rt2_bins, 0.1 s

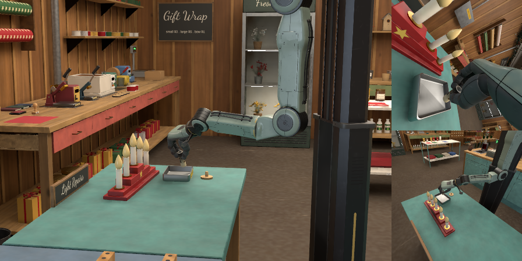R 384 -407 99, -17 -49 -85, 64 -71 28, 13, tips 20 39 148, 31 71 149, 8 72 149, -14 52 68. Camera 703 1741 567, -17 -97 -17, -98 17 0

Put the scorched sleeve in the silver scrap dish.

0 126 125 127 128 130 130 255 128 128 128 128 128 128 128 128 128 128 128 128
